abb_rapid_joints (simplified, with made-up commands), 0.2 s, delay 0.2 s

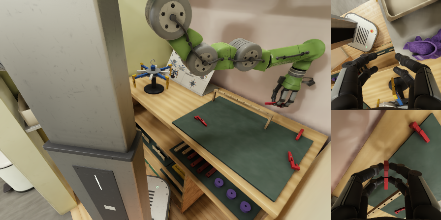R joints 67 41 36 18 140 121 -108, 308 -728 113, 1 6 -100, -100 1 -1, 8, tips 18 -11 147, 18 13 147, -18 11 146, -18 -11 146. L joints -3 -61 90 90 113 160 -41, 338 170 157, 2 -5 -100, 91 41 0, 39, tips 18 27 147, 18 -27 146, -18 -27 147, -18 27 146. Torso joints 739. Base. Camera -433 -276 558, 79 12 -60, 16 -99 0
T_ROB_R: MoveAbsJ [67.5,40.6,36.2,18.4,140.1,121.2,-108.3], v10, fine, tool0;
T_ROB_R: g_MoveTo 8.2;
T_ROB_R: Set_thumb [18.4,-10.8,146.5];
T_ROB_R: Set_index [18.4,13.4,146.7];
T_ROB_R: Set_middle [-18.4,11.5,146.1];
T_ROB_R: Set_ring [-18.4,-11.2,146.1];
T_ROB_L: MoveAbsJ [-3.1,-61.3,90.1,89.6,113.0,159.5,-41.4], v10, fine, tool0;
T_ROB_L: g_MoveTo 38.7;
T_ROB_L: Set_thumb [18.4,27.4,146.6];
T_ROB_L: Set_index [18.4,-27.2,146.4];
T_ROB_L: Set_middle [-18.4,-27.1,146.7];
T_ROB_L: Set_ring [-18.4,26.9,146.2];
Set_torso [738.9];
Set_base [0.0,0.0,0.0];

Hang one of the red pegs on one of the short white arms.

T_ROB_R: MoveAbsJ [67.6,23.0,54.3,28.4,131.3,136.3,-84.4], v400, fine, tool0;
T_ROB_R: g_MoveTo 0.0;
T_ROB_R: Set_thumb [18.4,-8.4,145.0];
T_ROB_R: Set_index [18.4,8.7,145.1];
T_ROB_R: Set_middle [-18.4,8.7,144.9];
T_ROB_R: Set_ring [-18.4,-8.5,145.1];
T_ROB_L: MoveAbsJ [-3.0,-61.3,90.1,89.7,113.1,159.5,-41.5], v10, fine, tool0;
T_ROB_L: g_MoveTo 38.9;
T_ROB_L: Set_thumb [18.4,28.3,146.0];
T_ROB_L: Set_index [18.4,-27.3,146.4];
T_ROB_L: Set_middle [-18.4,-27.5,146.6];
T_ROB_L: Set_ring [-18.4,27.2,146.3];
Set_base [0.1,0.0,0.0];
